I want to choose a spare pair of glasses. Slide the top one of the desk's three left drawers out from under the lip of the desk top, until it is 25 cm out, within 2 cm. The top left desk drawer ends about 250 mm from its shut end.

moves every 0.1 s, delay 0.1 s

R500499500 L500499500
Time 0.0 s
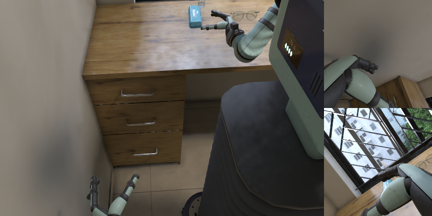C547 R541624472412508547546490588081t513490603i518589604m503590605e612572451 L474628315510499599594467490081t513510603i518411604m503411605e536589223

R497500497501500498500t500506501i500494501m500494500
R492502491502500495500t500511501i500489501m500488500
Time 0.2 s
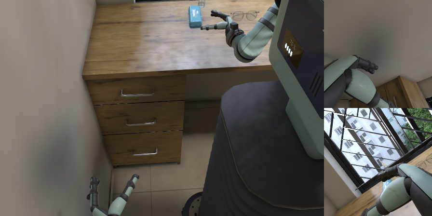C547 R541624472412508547546489588081t513490603i518589604m503589605e611572451 L474628315510499599594467490081t513510603i518411604m503411605e536589223

R484506484503499492500t500511501i500487501m500488500 L501498499
R476510478505499488500t500512500i500489500m500488500
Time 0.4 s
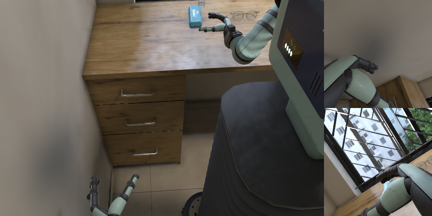C547 R539626469413512547546485588071t513497605i518580606m503581605e612574450 L474628315510499599594467490081t513510603i518411604m503411605e536589223

R472513474506498485500t500511500i500489500m500488500
R470514471507498484500t500512500i500490500m500488500
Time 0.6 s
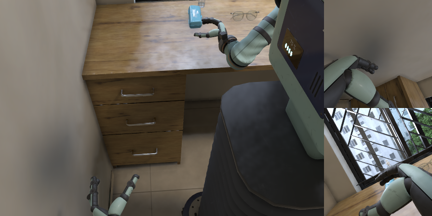C547 R533629464414519548543477587058t513504605i518573606m503575605e611581447 L474628315510499599594467490081t513510603i518411604m503411605e536589222

R468514470507498483500t500512500i500489500m500488500
R468514470506498483500t500511500i500489500m500489500
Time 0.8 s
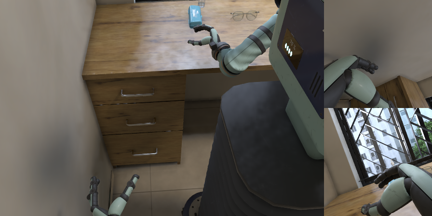C547 R526633457416527548539467586044t513511605i518567606m503567605e609589442 L474628315510499599594467490081t513510603i518411604m503411605e536589222

R468514471506498483500t500508500i500494500m500495500
R468514471507498483500t500503500i500496500m500496500
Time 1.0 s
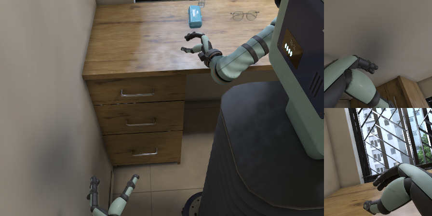C547 R519636450420535549533458585030t513517605i518560606m503560605e605597437 L474628315510499599594467490081t513510603i518411604m503411605e536589222

R468513470507498483500i500497500m500499500e476528478
R468514471506498483500t501507498i500494498m500496499
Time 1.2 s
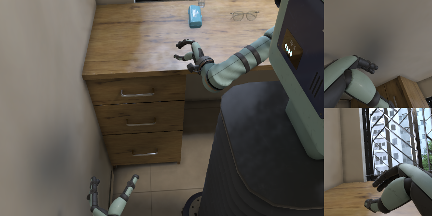C547 R511640444425542550526449582027t513519605i518558606m503559605e601604431 L474628315510499599594467490081t513510603i518411604m503411605e536589222

R468514471506498483500t500502500i500500499m500499500
R469514471506498483500i500502500
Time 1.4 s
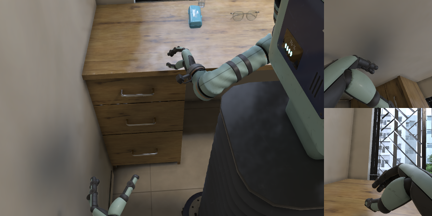C547 R504644437430549552518442579021t513522604i518555605m504557605e595610426 L474628315510499599594467490081t513510603i518411604m503411605e536589222

R469513471506498484500i500503501
R471513473506498485500
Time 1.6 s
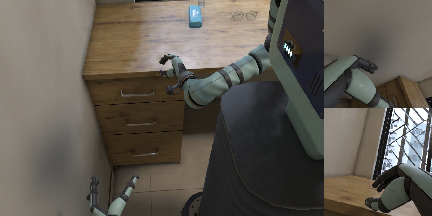C547 R497647431436555554509436576023t513522605i518557605m503557605e589615419 L474628315510499599594467490081t513510603i518411604m503411605e536589222

R476511478505498487500
R483507484503499491500
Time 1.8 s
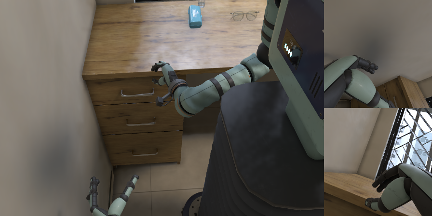C547 R491651425442559556501432573024t513521605i518558605m503557605e582619413 L474628315510499599594467490081t513510603i518411604m503411605e536589222

R491503491501499495500
R498501497500499498500
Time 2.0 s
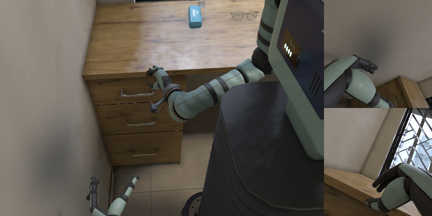C547 R487652422446561557496430572024t513521605i518558605m503557605e578621409 L474628315510498599594467490081t513510603i518411604m503411605e536589222

hold
hold
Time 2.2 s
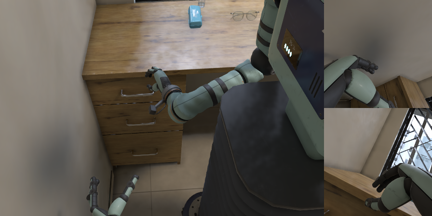C547 R487653421446562557495430571024t513521605i518558605m503557605e577621408 L474628315510499599594467490081t513510603i518411604m503411605e536589222

hold
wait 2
R501497501
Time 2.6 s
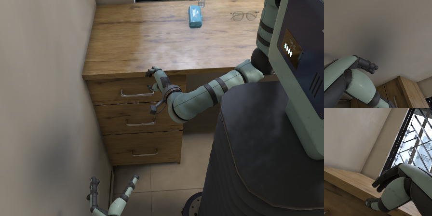C547 R487653421446562557495430572024t513521605i518558605m503557605e577621408 L474628315510499599594467490081t513510603i518411604m503411605e536589222

hold
hold
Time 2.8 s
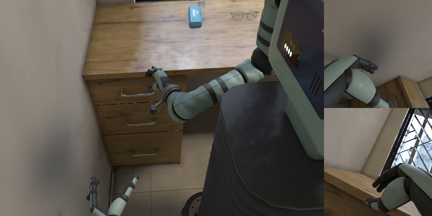C547 R487652422446562557495430572024t513521605i518558605m503557605e578621409 L474628315511499599594467490081t513510603i518411604m503411605e536589222

hold
R501502500e502503495 L501502501
R501510500e506511484 L501510501e495507499
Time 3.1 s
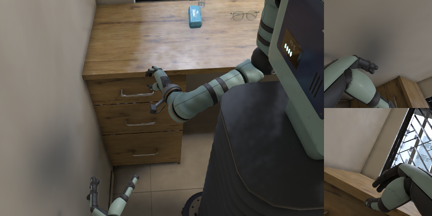C547 R487652422446562557495430572024t513521605i518558605m503557605e578621409 L474628315511499599594467490081t513510603i518411604m503411605e536589222

R501518500500500499500e509519476 L501518500e492513498
R501523500e508522475 L500523500e492519498
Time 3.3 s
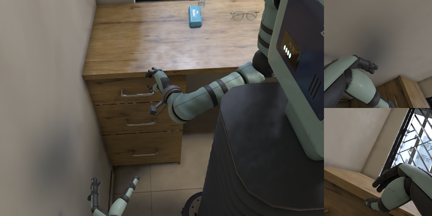C547 R487655422446562557495430572024t513521605i518558605m503557605e579623405 L474631315511499599594467490081t513510603i518411604m503411605e535590222

R501524500e505521476 L500524500500500499500e493521498
R501520501e505520479 L501520500e494519497
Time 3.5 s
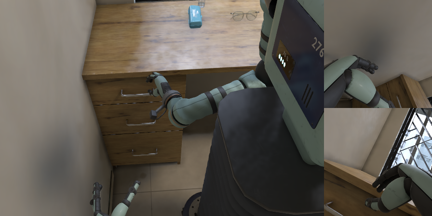C547 R487660421447563557494430572024t513521605i518558605m503557605e580628400 L474637315510498599594467490081t513510603i518411604m503411605e533595222

R501516501e504519480 L501516500e495518496
R501511500500500501500e504518479 L501510501500500501500e496516494
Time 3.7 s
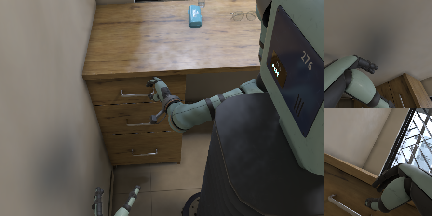C547 R487666422447563557494431572024t513521605i518558605m503557605e582632395 L474642315510498599593466490081t513510603i518411604m503411605e532599221

R500503500e503510480 L501501500e496508495
Re501502489 Le498500498
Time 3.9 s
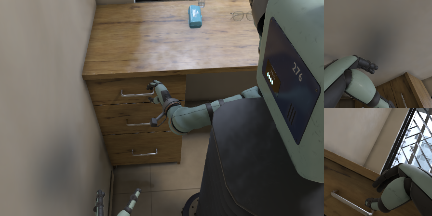C547 R487669421446563556494431572024t513521605i518558605m503557605e583636390 L474645315510499599594466490081t513510603i518411604m503411605e531603220

L501497501
R502500501
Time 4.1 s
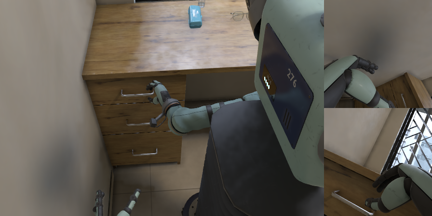C547 R487668421446562557495431572024t513521605i518558605m503557605e583637387 L474644315510499599594467490081t513510603i518411604m503411605e531603219

hold
R500500501
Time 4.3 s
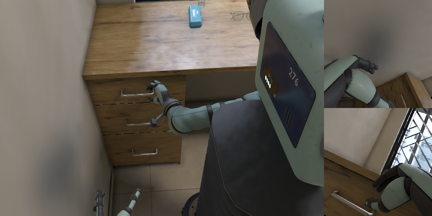C547 R487668422446562557495430572024t513521605i518558605m503557605e583637387 L474644315510499599594467490081t513510603i518411604m503411605e531603219

R496504505e494503510
R492510511e487505522
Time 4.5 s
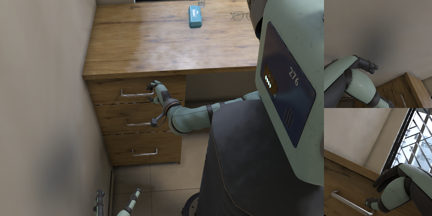C547 R487669422446562557495430572024t513521605i518558605m503557605e583637387 L474644315510499599594467490081t513510603i518411604m503411605e531603220

R486518517e479506532
R482522522e472505537
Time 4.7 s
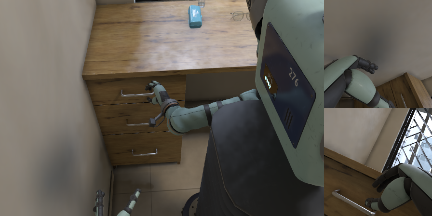C547 R485671424446562557495430571024t513521605i518558605m503557605e580638392 L474644315510498599594467490081t513510603i518411604m503411605e531603220

R483521521e471502536
R485518518499499500500e473500531
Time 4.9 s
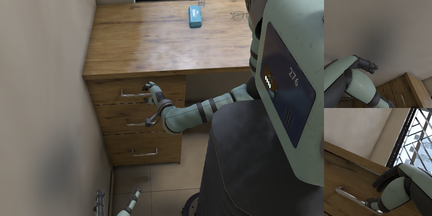C547 R481676428446562557495430571024t513521605i518558605m503557605e574639400 L474644315510499599594466490081t513510603i518411604m503411605e531603220

R488515514e479499519
R491511510e483500508
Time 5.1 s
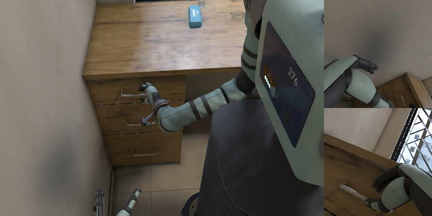C547 R477681433446562557495430571024t513521605i518558605m503557605e568639407 L474644315510499599594466490081t513510603i518411604m503411605e531603220

R493509507
R494509506500500500500
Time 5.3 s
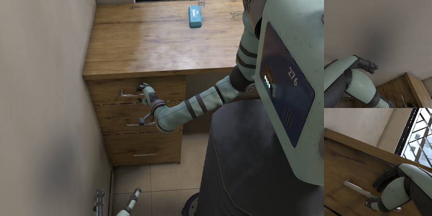C547 R475684435445562556495430572024t513521605i518558605m503557605e564639409 L474644315510499599594466490081t513510603i518411604m503411605e531603220

R497505504
hold
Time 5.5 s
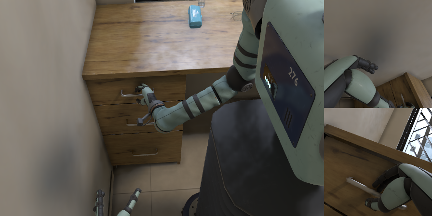C547 R474686436445562556495430571024t513521605i518558605m503557605e561639410 L474644315510499599594466490081t513510603i518411604m503411605e531603220

hold
hold
hold
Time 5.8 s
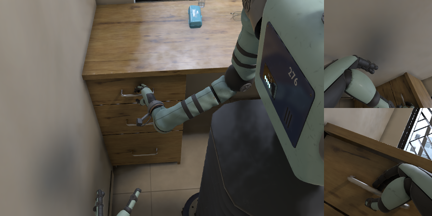C547 R473686437445562556495430571024t513521605i518558605m503557605e561639410 L474644315510499599594466490081t513510603i518411604m503411605e531603220

Rt500506500i500495500m500495500
hold
Rt500506500i500494500m500495500
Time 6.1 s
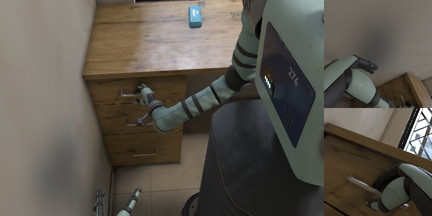C547 R473686437445562556495430572022t513522605i518557605m503556605e561639410 L474644315510499599594466490081t513510603i518411604m503411605e531603220

Rt500506500i500494500m500495500
Rt500505500i500494500m500495500
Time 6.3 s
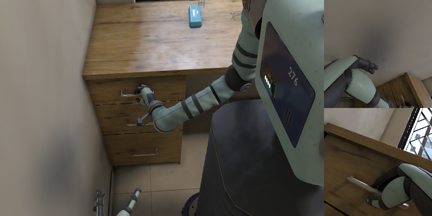C547 R473686437445562556495430572014t513527605i518553605m504553605e561639410 L474644315510499599594466490081t513510603i518411604m503411605e531603220

Rt500505500i500499500m500494500
Rt500505500m500494500
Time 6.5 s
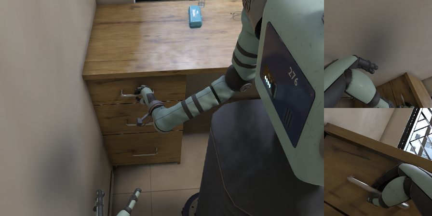C547 R473686437445562556495430572008t513530605i518551606m504550606e561639410 L474644315510499599594466490081t513510603i518411604m503411605e531603220

Rt500506500i500500499m500494500
R500499496t500507497i500492497m500498498
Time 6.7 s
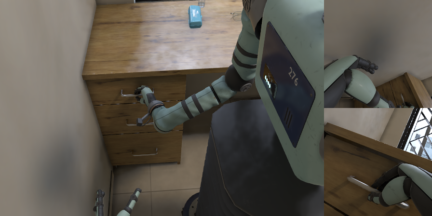C547 R473686437445562556495430572004t513532605i518551606m503546606e561639410 L474644315510499599594466490081t513510603i518411604m503411605e531603220

R501499490t502520491i499483494m500495496
R502498481499500500500t504529483i498474489m501490493e499501493
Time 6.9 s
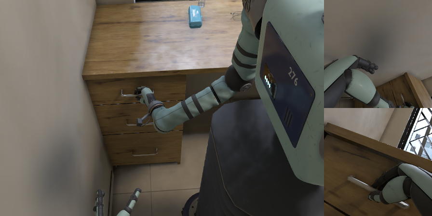C547 R473686436446562556495430572002t513534605i518552606m503545606e561639409 L474644315510499599594466490081t513510603i518411604m503411605e531603220

R502497469498500500500t506532478i498467483m501484490e497501495
R503496457t506530478i498467483m501484490e494501494
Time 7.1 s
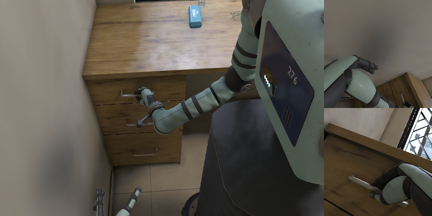C547 R473687434446563556495431572001t513539603i518555607m503549607e561639409 L474644316511499599594466490081t513510603i518411604m503411605e531603220

R504496448499499500500i498467483m500484491e490502492
R504495444498499500500t505529479e489502488
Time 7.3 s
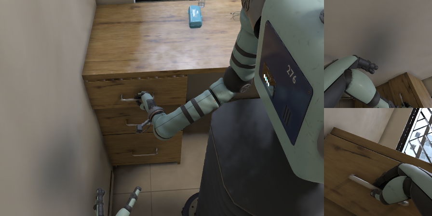C547 R474687427446563556495432573000t513540602i518555607m505548606e559639408 L474644316510499599594466490081t513510603i518411604m503411605e531603220

R504495443497499500500t505529480e492502478
R505495444e495502469
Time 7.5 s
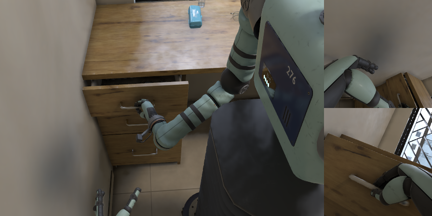C547 R475687416446564554495433574000t513540602i517555607m504548606e557640406 L474644316510499599594466490081t513510603i518411604m503411605e531603219

R505495443498499500500e496502464
R505495443497500500500e496501463
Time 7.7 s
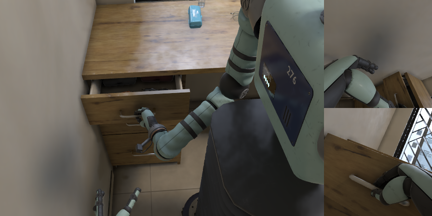C547 R475687406446565553495434575000t513540602i517555607m503547606e556640400 L474644316510499599594466490081t513510603i518411604m503411605e531603219

R505495444e491499466
R505495448498499500500e485497474
